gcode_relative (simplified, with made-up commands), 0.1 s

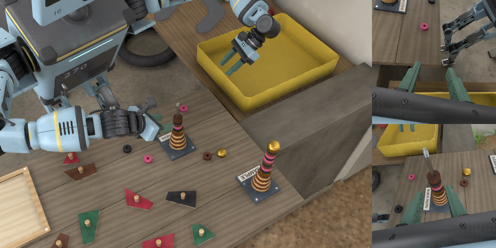R 528 16 173, 0 79 -61, 100 0 0, 41. L 443 389 116, -27 -65 -71, -93 37 1, 48. Base. Camera 1081 -413 1033, -46 43 -78, 67 74 1

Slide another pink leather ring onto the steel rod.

T1 G91 G1 X-4.3 Y-13.3 Z-13.8 A-1.3 B0.3 C0.0 S41.3
